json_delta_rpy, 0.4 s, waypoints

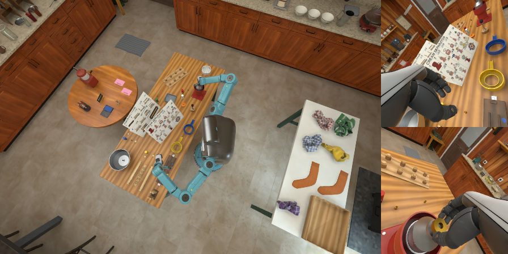R 275 -632 237, 0 0 -100, 31 -95 0, 27, tips 15 27 124, 24 69 125, 7 68 125. L 474 262 337, 0 0 -100, -50 87 0, 28, tips 15 -26 124, 24 -68 125, 6 -68 125. Base. Camera 142 364 1762, 9 -30 -95, -98 -18 -3

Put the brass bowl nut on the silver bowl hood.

{"right": {"position": {"x": 2.8, "y": -1.0, "z": -0.5}, "rotation": {"roll": -0.1, "pitch": 0.2, "yaw": 5.8}, "grip": 0.32, "thumb": {"thumb_x": 0.7, "thumb_y": -2.7, "thumb_z": 0.2}, "index": {"index_x": 0.1, "index_y": 2.7, "index_z": 0.1}, "middle": {"middle_x": 0.1, "middle_y": 1.2, "middle_z": 0.0}}, "left": {"position": {"x": 0.4, "y": -0.1, "z": -0.1}, "rotation": {"roll": 0.1, "pitch": 0.0, "yaw": 0.0}}, "base": {"forward": 0.2, "left": 0.2, "turn_left": 0.0}}
